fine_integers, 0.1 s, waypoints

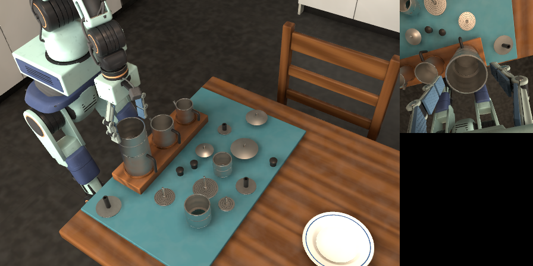R 348 -108 223, 0 0 -100, 0 -100 0, 96. Base. Camera 1032 -655 1090, -43 53 -74, 82 57 -7
34805,-10844,22285,31379,-6,50,9592,0,0,0

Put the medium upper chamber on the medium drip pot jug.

36685,-11140,23822,31399,-170,142,9595,37,19,1
